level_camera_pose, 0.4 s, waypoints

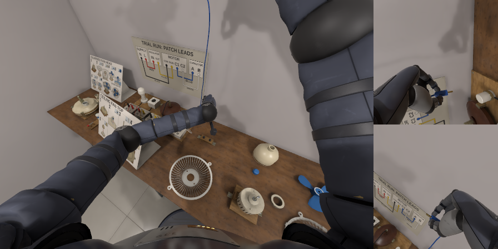R 24 18 540, -16 95 28, 28 -23 93, 0, tips 16 36 124, 16 58 126, 7 45 63, -10 43 56, -22 42 51. L 82 470 530, -47 58 67, -82 -1 -57, 1, tips 15 -34 124, 17 -56 125, 6 -44 66, -10 -40 60, -21 -40 54. Base. Head 0 50. Camera 713, 0 77 64, 100 0 0
R506505385484595528528477593000t500500500i500500500m500500500r500500500l500500500 L520618383453558567418499443001t500500500i500500500m500500500r500500500l500500500 B500500500 E500500

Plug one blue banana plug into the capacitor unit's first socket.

R506505385488596527523476594000t502517494i503484493m500499500r500499500 L520618383453558567418499443000t502485495i501514494m500499498r500498497l500499498
